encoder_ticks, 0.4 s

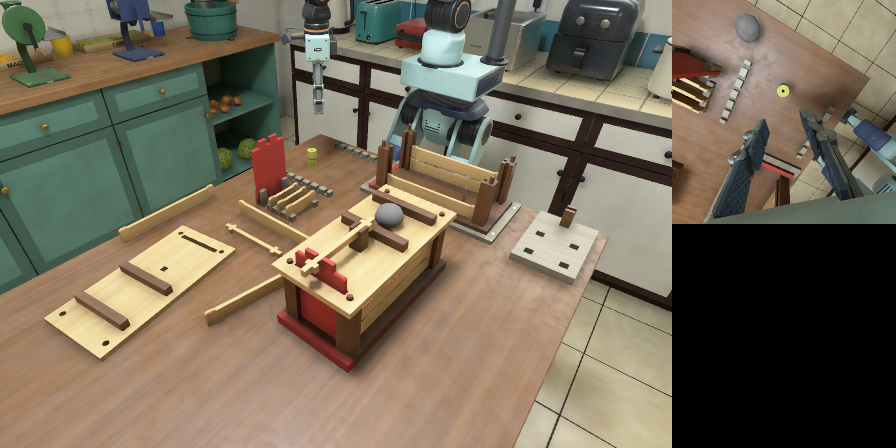R joints 7 28 -9 104 5 49 27, 498 -115 198, 0 0 -100, -70 -71 0, 48. Torso joints 393. Base. Camera 1330 663 625, -61 -52 -60, -65 76 0
2124,2362,1947,3228,2110,2607,2350,48,393,0,0,2048

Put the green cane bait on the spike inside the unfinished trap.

2124,2362,1947,3228,2110,2607,2349,48,393,7,-24,2060
